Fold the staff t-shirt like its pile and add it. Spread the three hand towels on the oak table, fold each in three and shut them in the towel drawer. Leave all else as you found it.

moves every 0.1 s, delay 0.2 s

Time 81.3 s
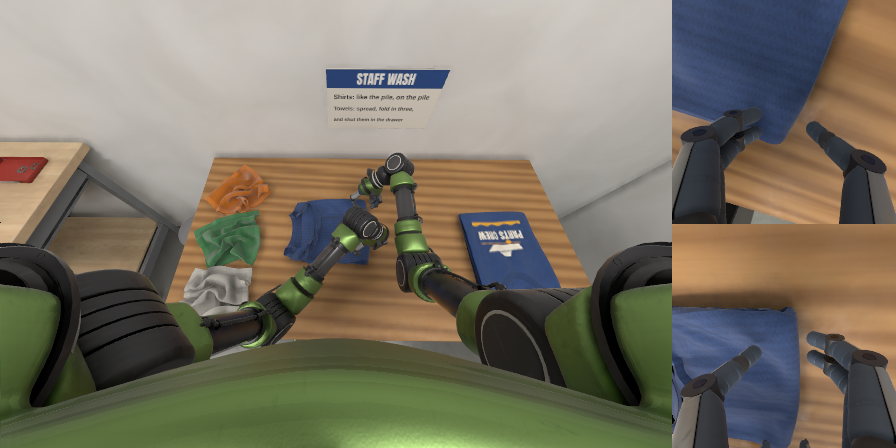C563 R526696373489599499599511507050t500466646i512533647m488533647e553644288 L527694324489599498597511520049t500534646i512467647m488467647e457652259 E500563

R497516499500501501500 L497519499
R496514499 L495516499
R496510499 L495513499
R497506499 L497508499
hold
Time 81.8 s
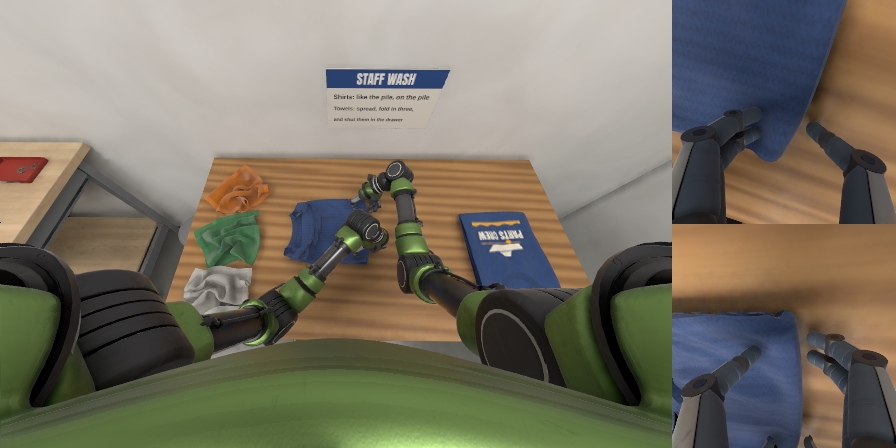C563 R526702372486599499599514505050t500466646i512533647m488533647e553645287 L527702324486599498598515515049t500534646i512467647m488467647e458652260 E500563

hold
R499500499 Lt500501500
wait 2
Lm500499499
Lt500502500
hold
Lm500499500
hold
Lm500499501
Lt500502501
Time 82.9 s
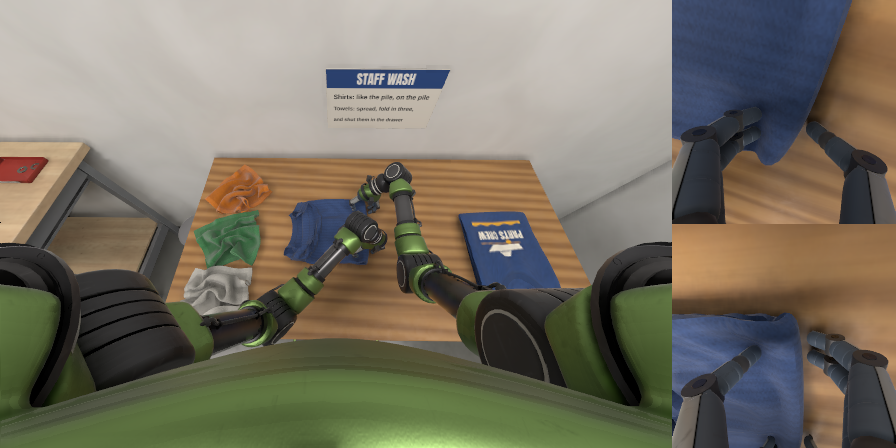C563 R525704372486599499599514505050t500466646i512533647m488533647e553644288 L526704324486599498598514515049t500533646i512467647m488467647e457652260 E500563

Li500499500
Lt500503501
hold
L499501499t500503500
Rt500500499
Rt500502500i500499500m500499500 Lt500499500i500501500m500501500
R498500499500500501500t500505499i500496499m500496499 L498501499499500503500t500494499i500504499m500504499
R498500499500500502500t500511498i500491498m500491498 L497502499499500504500t500488498i500509499m500508499
R497500499500500503500t500519495i500485497m500485497 L497502499499500504500t500481495i500514497m500514497
R497500499t500518495i500486497m500486497 L497501499500500503500t500482495i500515497m500515497
R497500499500500502500t500516495i500487497m500486497 L497500498500500503500t500485495i500514497m500514497
R497499499500500502500t500507499i500492499m500492499 L497500498t500494499i500508499m500508499
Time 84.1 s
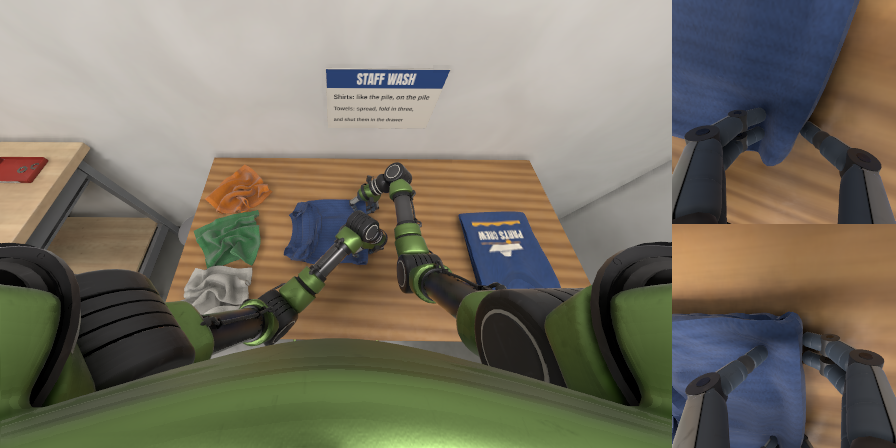C563 R525704372484599499599516505031t500477643i512525645m488525645e553644288 L525705324483598497597518515032t500523643i512474646m488473645e458651260 E500563

R497499499500500502500t500501502i500497501m500497501 L497500498500500503500t500501502i500503501m500503501
R497500500500500502500t500498502i500500501 L497500499t500503503i500500501
R497500500500500502500t500496502i500503501m500502501 L497500499500500503500t500506503i500497501m500498501
R497500500500500503500t500493503i500504502m500504502 L497500499499500503500t500508503i500495502m500496502
R497499499500500503500t500492503i500505502m500505502 L497500499499500503500t500508503i500494502m500495502
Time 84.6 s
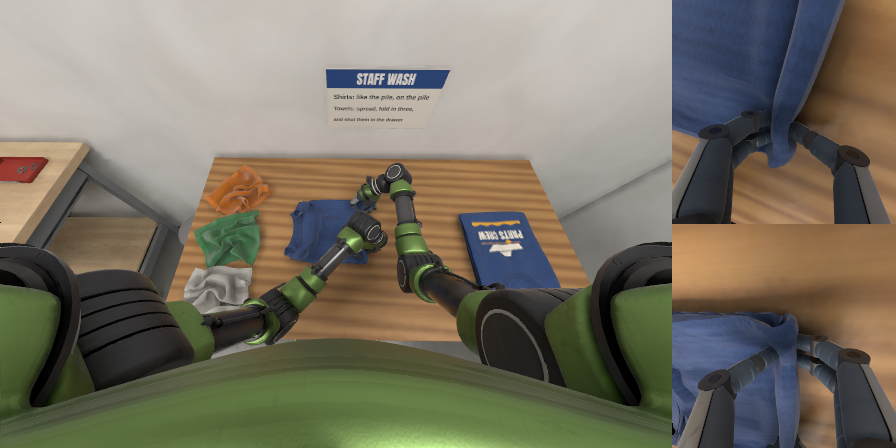C563 R524704372481598499598519505012t500486642i512516644m488516645e553644288 L524705324479598497597521515012t500513642i512485644m488484644e459651261 E500563

R497499499500500503500t500497502i500503501m500502501 L497500499499500504500t500502501i500498501m500498501
R496500499500500503500t500503500i500499500m500497500 L496501499500500504500t500497500i500502500m500502500
R496500499500500504500t500509497i500494498m500493498 L496501499500500504500t500491497i500507498m500506498
R497500499500500504500t500515494i500488496m500488496 L496501499500500505500t500485494i500512496m500511496
R497499499500500504500t500520490i500483494m500483493 L497500499499500505500t500480491i500516494m500516494
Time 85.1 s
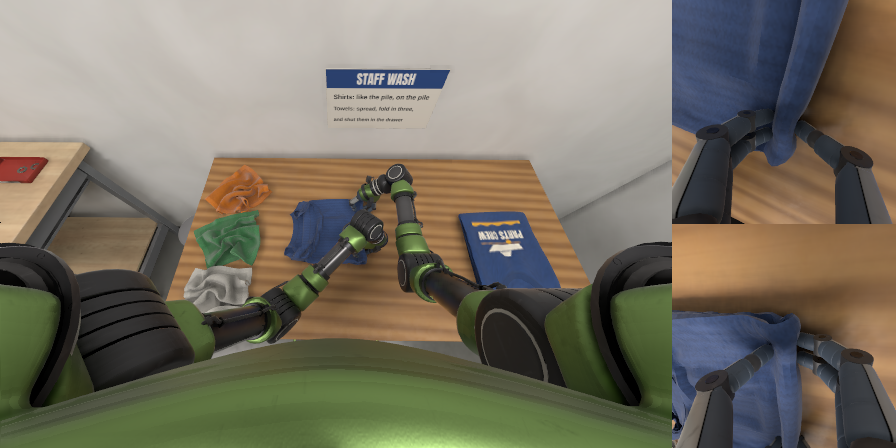C563 R523704372477597498597523505022t500481645i512520646m488520646e553644288 L523704324474597496595526514021t500519645i512481646m488481646e460651262 E500563

R497499499500500504500t500515493m500486495 L497500499499500505500
R498500499500500504500t500511496i500490498m500489497 L498500498499500505500t500488495i500510497m500510497
R498500499t500509497i500492498m500491498 Lt500490496i500509497m500509498
Rt500508497i500493498m500492498 Lt500491497i500508498m500507498
Rt500507498i500495499m500494498 Lt500492497i500507498
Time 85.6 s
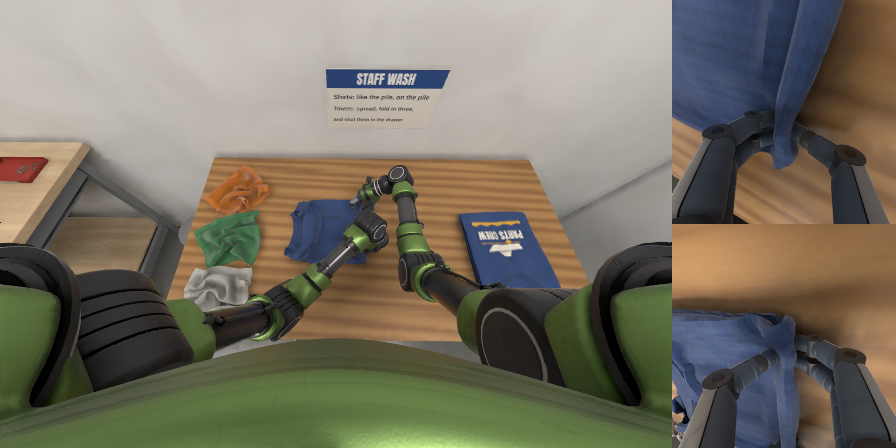C563 R522704372472596498596528505004t500490641i512512644m488512644e554644288 L522705324468595495594532514005t500510641i512488644m488488644e462650263 E500563

Rt500508497i500494498m500493497 L498501499t500488495i500511497m500510497
Rt500509497i500493498
Rt500514494i500489496m500488496 Lt500484493i500514495m500513495
Rt500518491i500485494m500485494 Lt500482491i500515494m500514494
Rm500484494
Rt500518491i500485494m500484493 Lm500515494
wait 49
R499499499 L499500499
R499496499e500495501 L499497499e500496500
R499490499e500489501 L499491499e500490500
R499482499e500481501 L499483499e500482500
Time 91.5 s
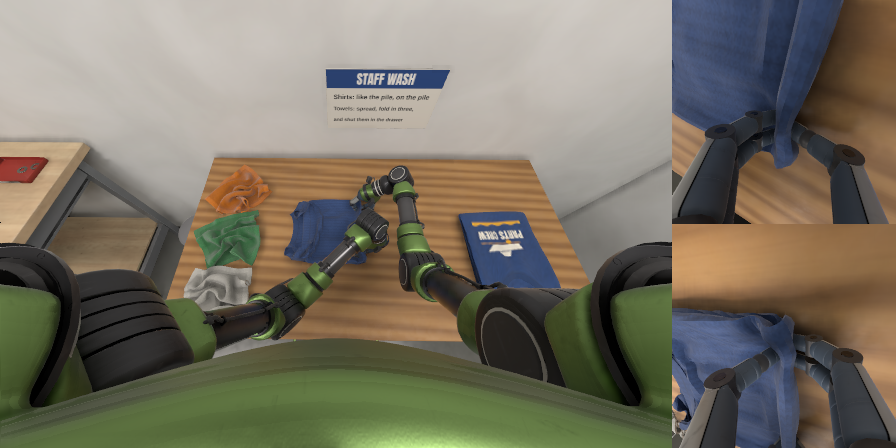C563 R521704372470595498595530505004t500490643i512511645m488511645e554644288 L522704324466594494593535514004t500510642i512489645m488489645e463650264 E500563

R499474499e500476501 L499475499t500482491i500516493e500476500
R500467499e500473501 L500467499e500473500
R500466499e500472501 L500466498e500472501
R500468499e500472501 L500469499e500472501
R499471499e500472502 L499472499e500472501
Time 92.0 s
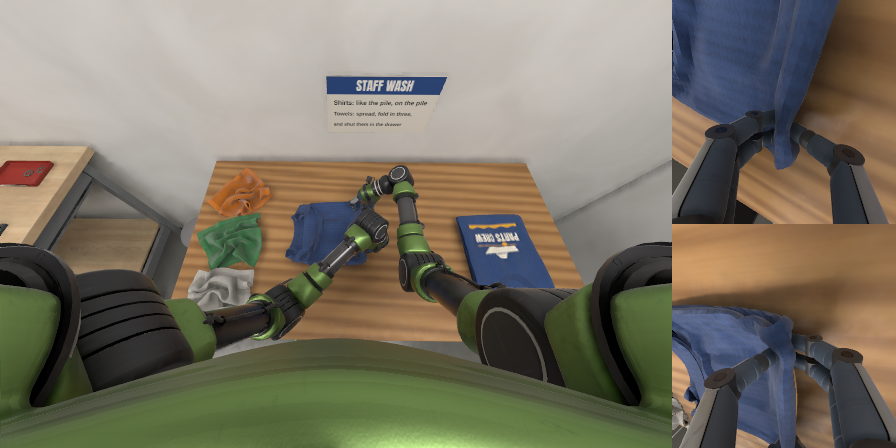C563 R521704372470596498595530505004t500490643i512511645m488511645e554644288 L522704323466594494593534514004t500510642i512489645m488489645e463650263 E500563

R499473500e500472502 L499473499e500472501
R499473500e500472502 L499472499e500473501
R499472499e500473501 L499472499e500473501
R500472499e500473501 L499473499e500473501
R500473499e500473501 L500473499e500473501
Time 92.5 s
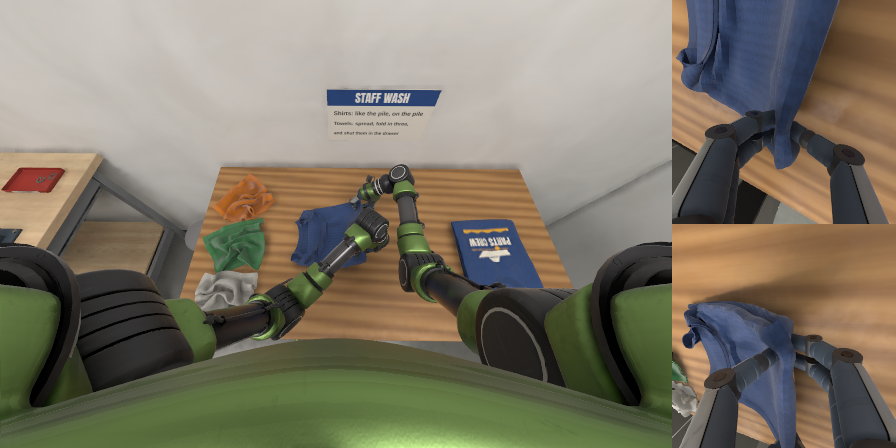C563 R521703372470596498595530504004t500490643i512511645m488511645e554644288 L522703323466594494593534514004t500510642i512488645m488489645e463650263 E500563

R500474499e500473502 L500474499e500473501
R499474499e500473502 L500474499e501473501
R499474499e500473502 L499474499e500473501
R499473499e500473501 L499474499e500473500
R499475499e500472502 L499476499e500473500
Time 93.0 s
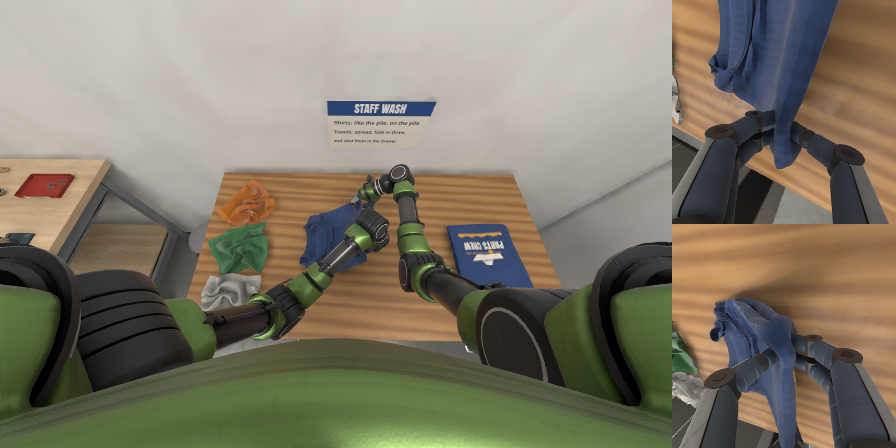C563 R521703372470596498595530504004t500490643i512511645m488511645e554644288 L522703323466594494593534514004t500510642i512488645m488489645e463650263 E500563

R499480499t500519490e500474502 L499481498e500475500
Re500482502 Le500483500
hold
R500498499 L500498499
hold
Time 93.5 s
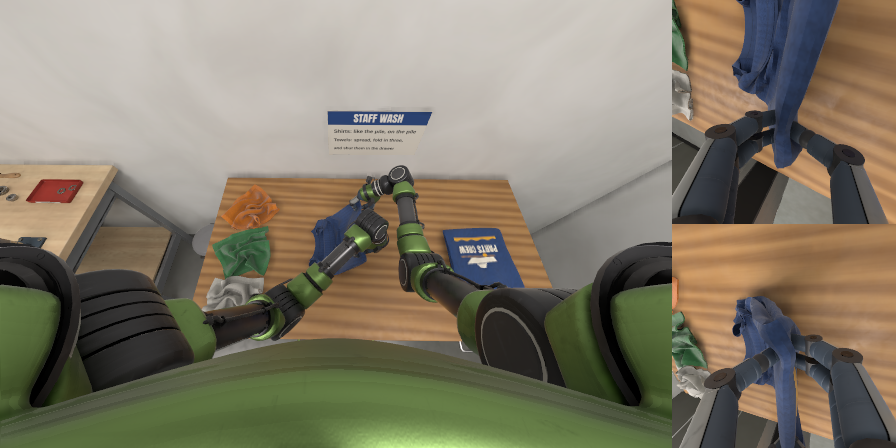C563 R521704372470596498595530504004t500490643i512511645m488511645e554644288 L522705323466594494593535514004t500510642i512488645m488489645e462650263 E500563

hold
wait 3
R498496499501501499500 L499496499501500499500
R497494499501501498500 L499494499501500498500
R496491500502501497500 L498491499502501496500
R496489500502501496500 L498489499503501495500
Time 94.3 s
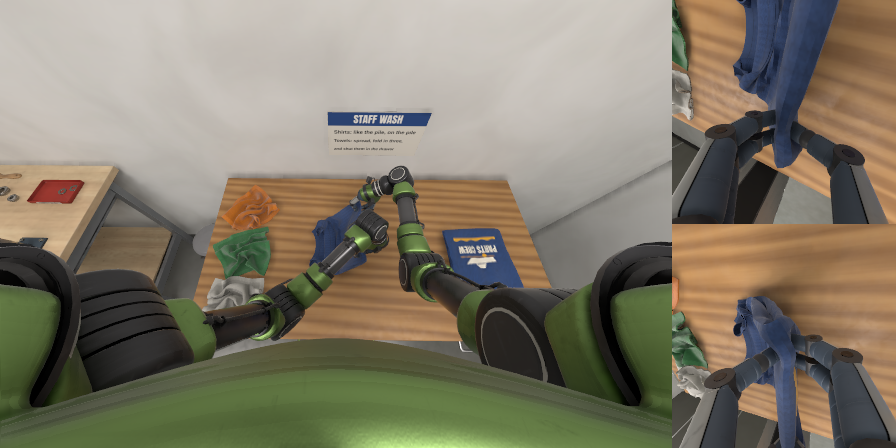C563 R521705372471596498595529504004t500490643i512511645m488511645e554644288 L522705323466594495593534514004t500510642i512488645m488489645e462650263 E500563

R495487499502501496500 L498487499503501495500
R495485499503502495500m500484493 L497485499503500494500
R495483500503502494500 L497483499504500493500
R494480500504502493500 L496481499504500492500
R494478501504502492500 L495479499505501492500
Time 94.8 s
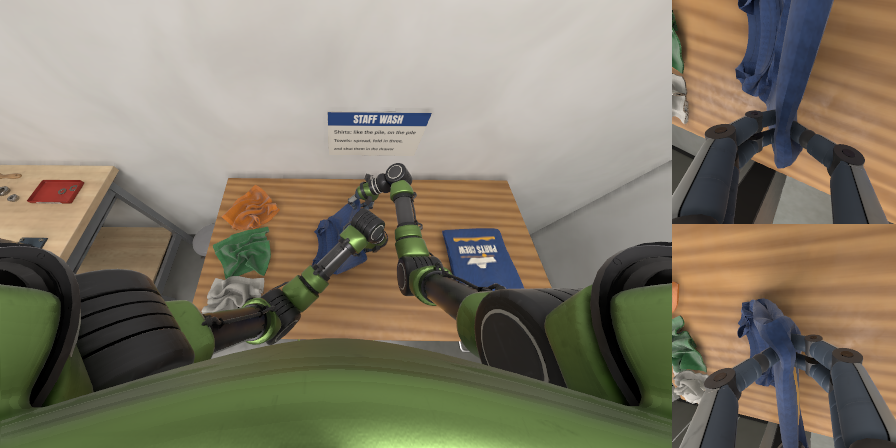C563 R520701372476597501597524503003t500491643i512511645m488511645e553645285 L521701323472596498595528514004t500510642i512489645m488489645e459651261 E500563

R493476500504503491500 L494477500505501491500
R493473500504503491500 L493475499506501490500
R493471500505503490500i500485493 L492473500506501489500
R494469500505503490500 L491471500506501488500
R494467500505504490500 L490470500507501489500
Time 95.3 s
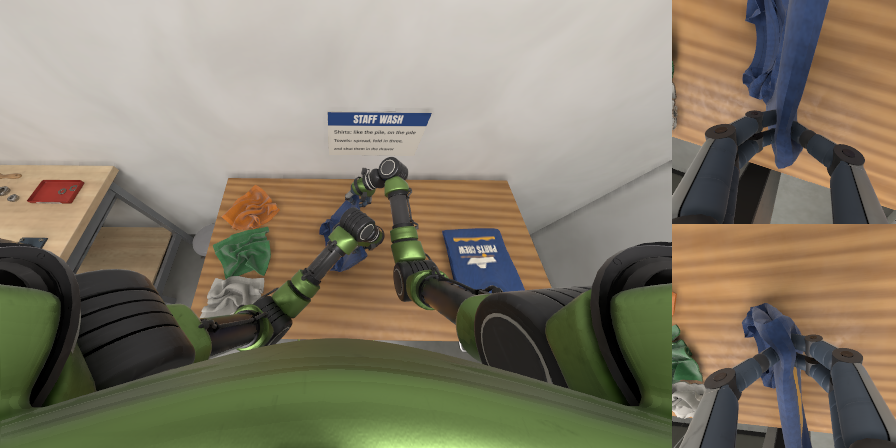C563 R518692373487599508599513501003t500491643i512511645m488511645e550646283 L520692324484599505598515515004t500510643i512489645m488490645e454653256 E500563

R495465500505506493500 L489470500507503491500
R496462500504508497500 L487468500508505495500t500481490
R497460499504509500500 L484466500509508498500
R497458499504509502500 L481464500509509501500
R498460499504510502500 L478464501509510502500
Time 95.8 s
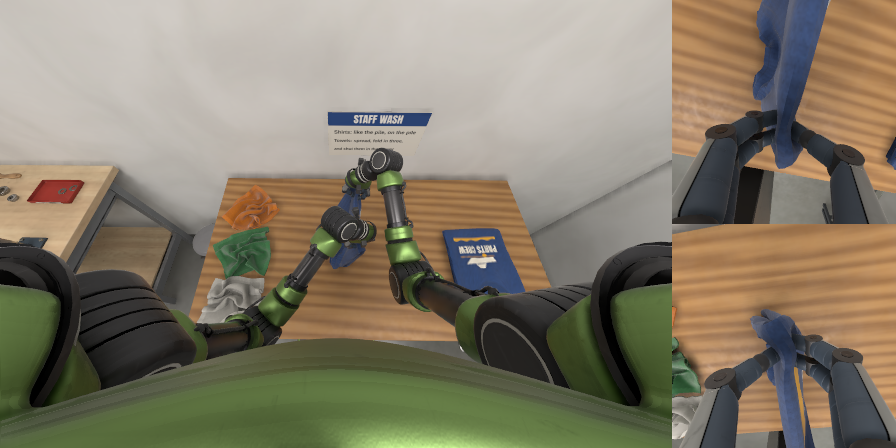C563 R516678374500599515600501494003t500491643i512511645m488511645e548647282 L516680325499599515599499513004t500510643i512489645m488490645e448654250 E500563

R498464499504510502500 L476465501509510503500
R499472499503510502500 L475469502509510503500
R499478499502511502500 L476474501509510503500
R501484498501512502500 L478479502509510504500
R503487497501512502500 L480484502508510504500
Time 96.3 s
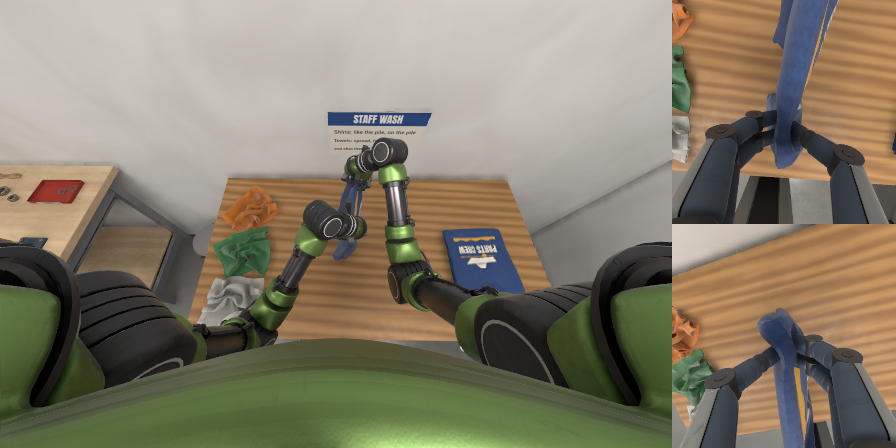C563 R515663374499598520598505481003t500491643i512511645m488511645e547646282 L507666326500596528600501499004t500510643i512489645m488490644e446654248 E500563

R505489496500512502500 L481487504508510505500
R507490495500512503500 L482488504508511505500
R508491494500512503500 L483489505508511506500
R508493494500512503500 L484490505507511506500
R508494494500512502500 L484492506507510506500m500514494
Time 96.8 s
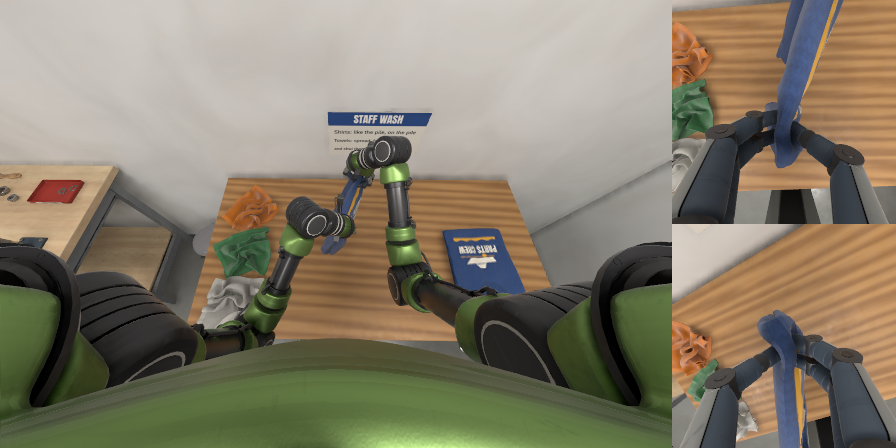C563 R517658373500598521593508464003t500491643i512511645m488511645e547647281 L499659328499592540599507485003t500510643i512489645m488490644e445654247 E500563

R508495494501513502500 L485493506507510505500
R508496493501513502500 L486495506507510505500
R507497493501513502500 L487496506507511505500
R507498492500512502500 L488497506507511506500
R507499493500512503500 L489499506506511507500
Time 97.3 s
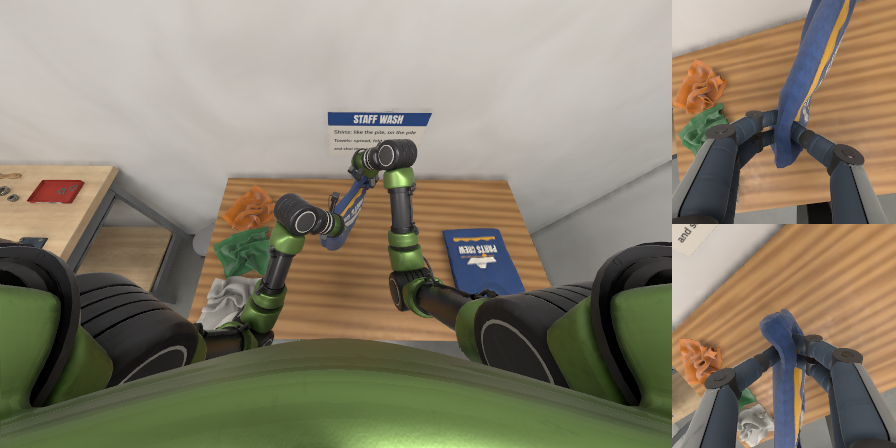C563 R520655371500598521585511448003t500491643i512511645m488511645e548648278 L492656331499587549594517471003t500510643i512489645m488490644e444654246 E500563

R507499492500512503500 L490499507505511507500
R507500492500512503500 L491500507504510507500
R506499492500511502500 L492499507504510507500
R506499492500511502500 L493499506503509507500
R505499491500510502500 L494499506503509506500
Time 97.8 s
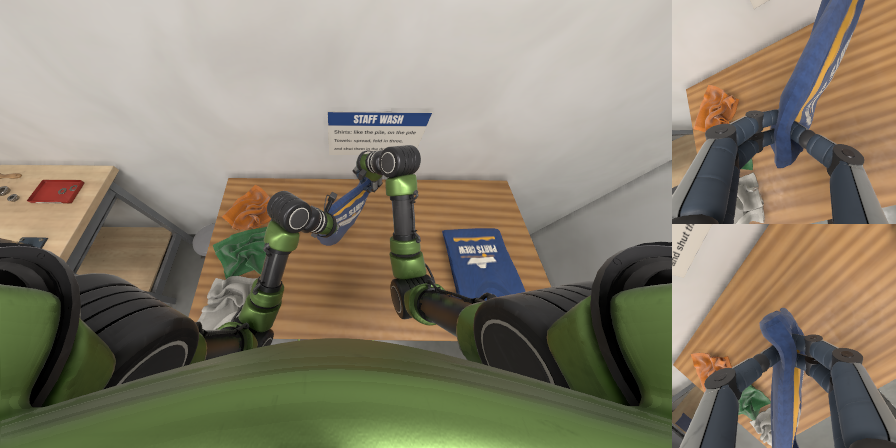C563 R523655368500598521574514435003t500491643i512511645m488511645e549650274 L488655334499583556586528458003t500510643i512489645m488490644e444654246 E500563

R505499492500509502500 L494499505503508506500
R505499493500508501500 L495499505503507505500
R504499493501507501500 L496499504503506505500
R504500493501507501500 L497500504502506504500
R503500494500506501500 L497500503502505504500
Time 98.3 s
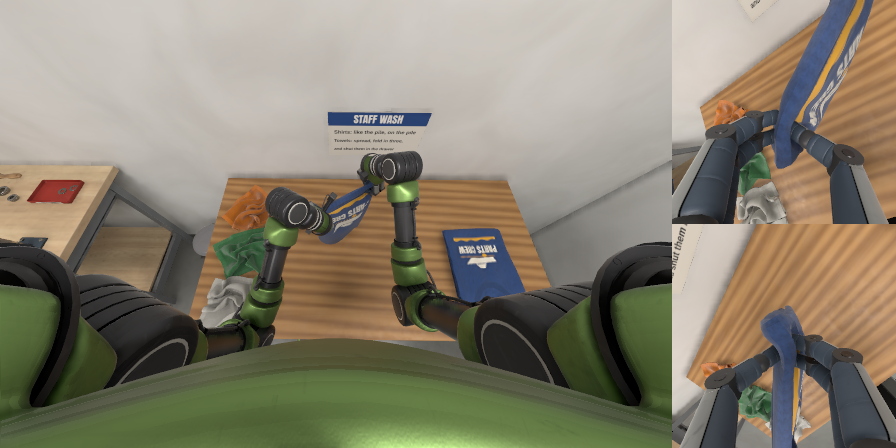C563 R525655366500598521564516425003t500491643i512511645m488511645e550651270 L485655337499581559578538450003t500510642i512489645m488490644e445654248 E500563

R503499495500505501500 L498499502502504503500
R502499496500504501500 L499499501502503502500
L499499500
hold
L499499499500501501500
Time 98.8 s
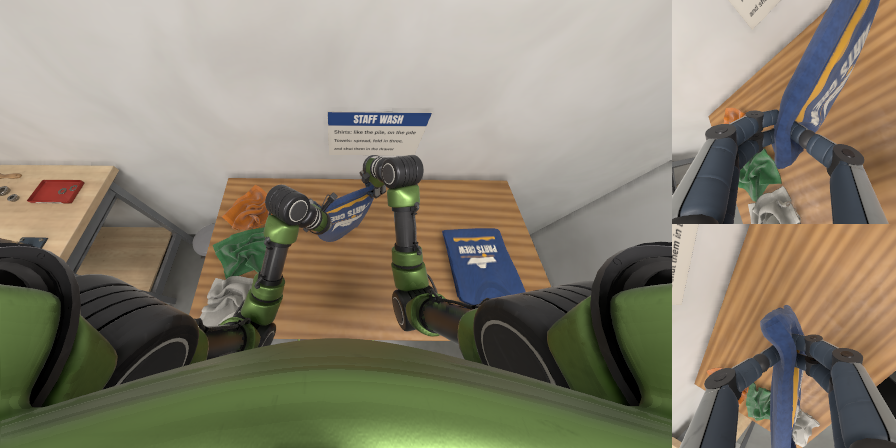C563 R527655364500598521557517420003t500491643i512511645m488511645e550652267 L484655339499579561572543446003t500509642i512489645m488490645e445654249 E500563

hold
L500499499
hold
hold
hold
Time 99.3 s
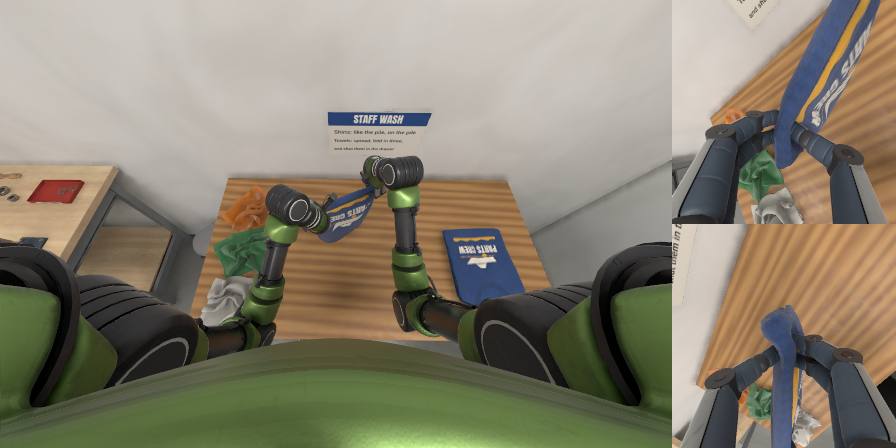C563 R527655364500598521557517419003t500491643i512511645m488511645e550652267 L484655339499579562571544445003t500509642i512489645m488490645e446654250 E500563

hold
hold
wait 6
B499496498
B496489493
B492481488
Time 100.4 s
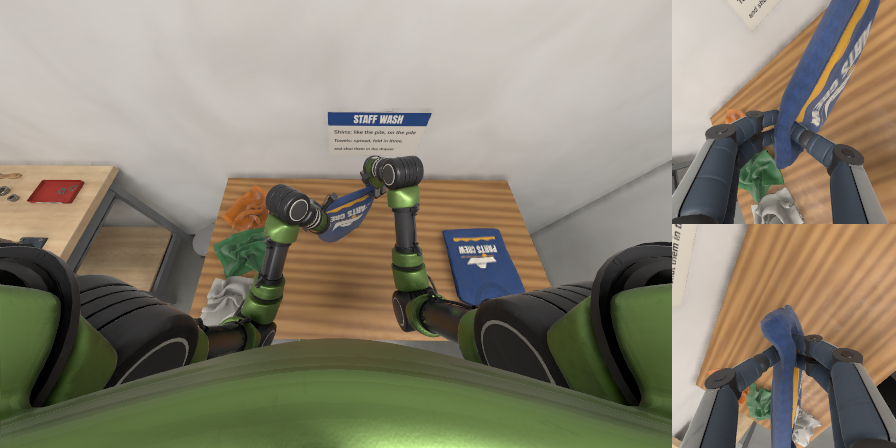C563 R527655364500598521557517419003t500491643i512511645m488511645e550652267 L484655339499579562571544445003t500509642i512489645m488490645e446654250 E500563

B489473483
B486465478
B483458473
B480453469
B478448466
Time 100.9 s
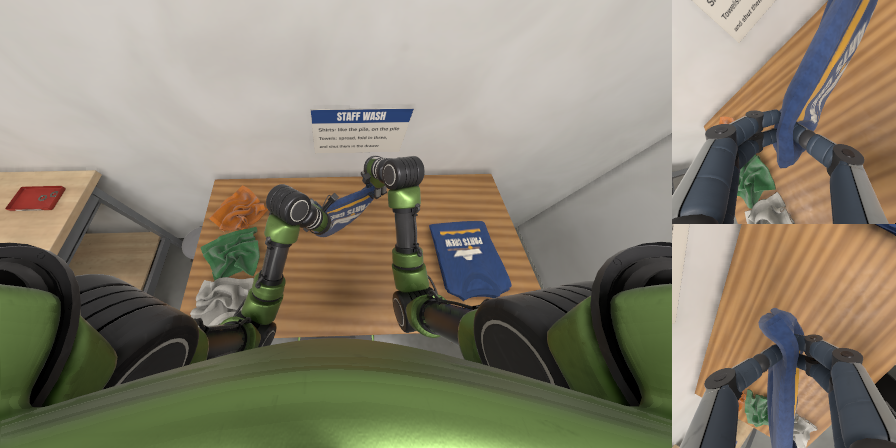C563 R528655363500598521557517419003t500491643i512511645m488511645e552652266 L485655339500579562571544445003t500509642i512489645m488490645e447654249 E500563

B476444463
B474440461
B473437459
B472436458
B472435457
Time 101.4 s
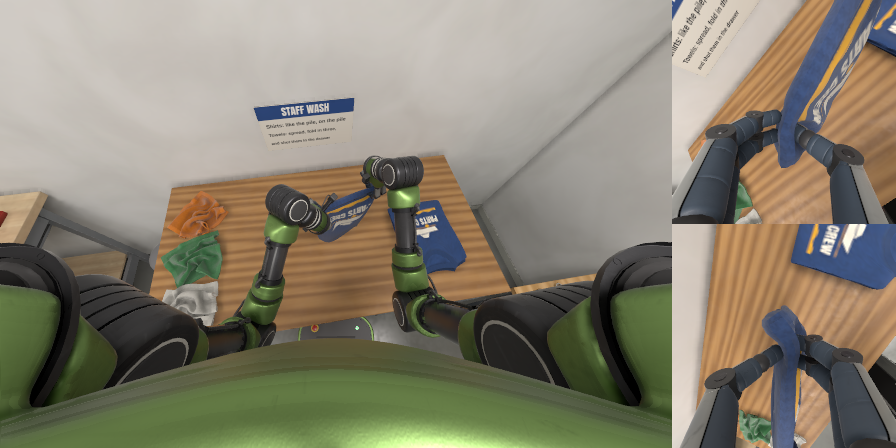C563 R527655363500598521557517419003t500491643i512511645m488511645e551652266 L484655339499579562571544445003t500509642i512489645m488490645e446654249 E500563

B472436457
B473437459
B474440461
B476443463
B478448466
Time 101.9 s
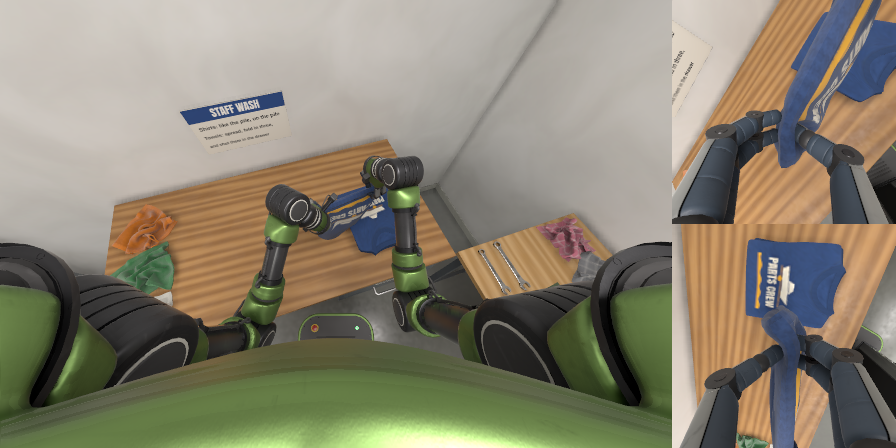C563 R527655363500598521557518419003t500491643i512511645m488511645e549652266 L484655339499579562571544445003t500510642i512489645m488490645e445654249 E500563

B481453469
L497500499500500499500 B483460473
B486466478
B489473483
B493481488
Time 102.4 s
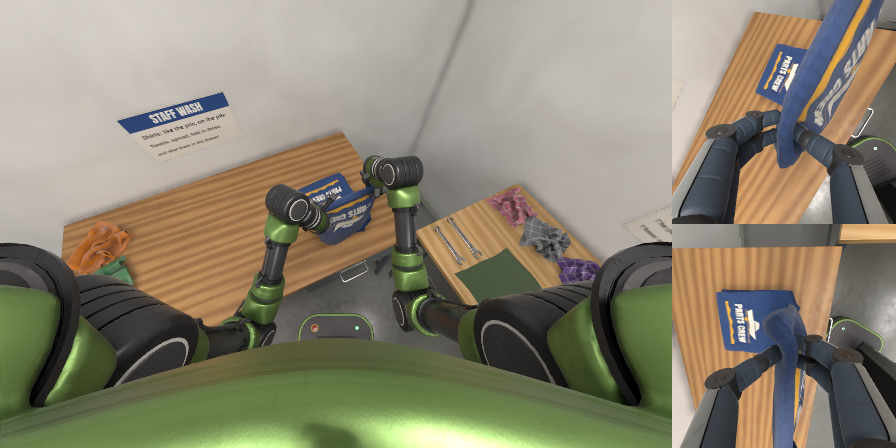C563 R526655364499598521557518419003t500491643i512511645m488511645e551652266 L483655340499579562571544445003t500510642i512489645m488490645e446654250 E500563

B496490493
hold
hold
hold
hold
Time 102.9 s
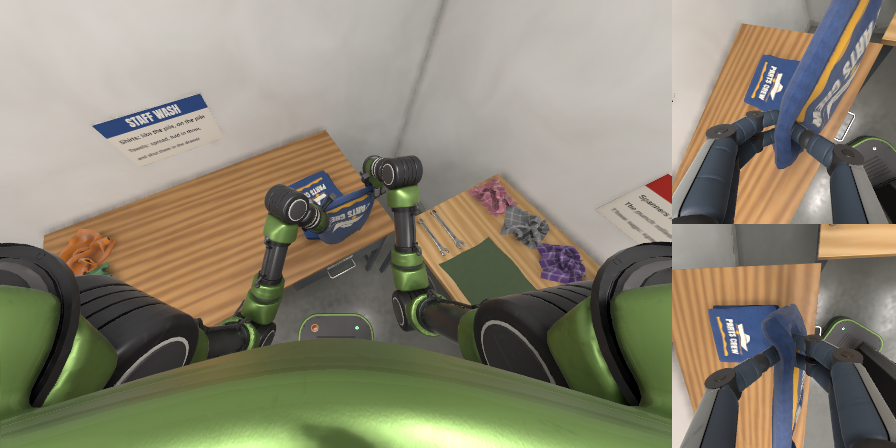C563 R526655364499598521557518419003t500491643i512511645m488511645e548652268 L483655340499579562571544445003t500510642i512489645m488490645e444654250 E500563

hold
hold
hold
L500499499
hold
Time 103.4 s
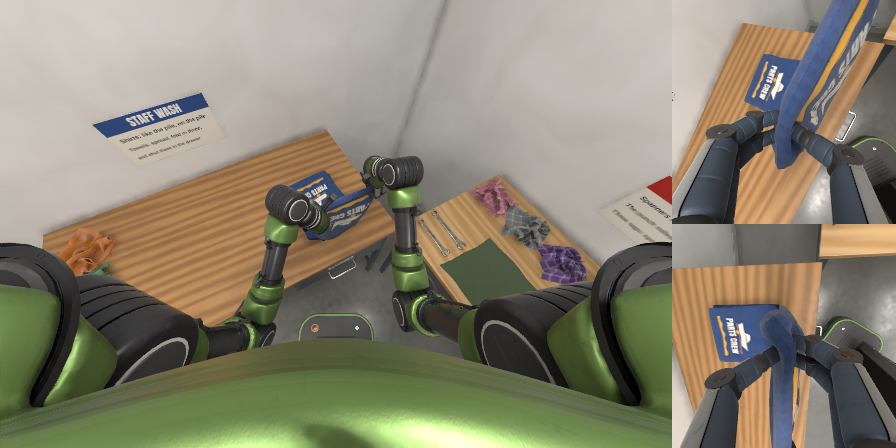C563 R527655363500598521557517419003t500491643i512511645m488511645e551652267 L484655339500579562571543445003t500510642i512489645m488490644e446654249 E500563

hold
hold
hold
hold
hold
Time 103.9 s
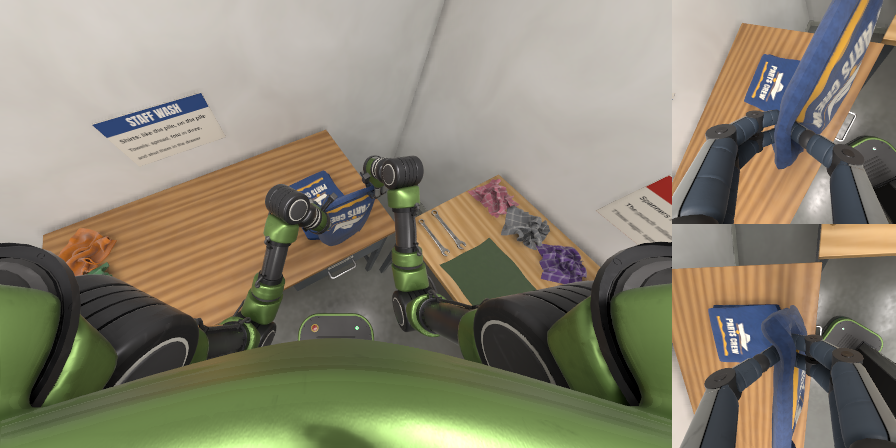C563 R527655364500598521557517419003t500491643i512511645m488511645e550652267 L484655339500579562571543445003t500510642i512489645m488490645e446654249 E500563

hold
hold
hold
hold
hold
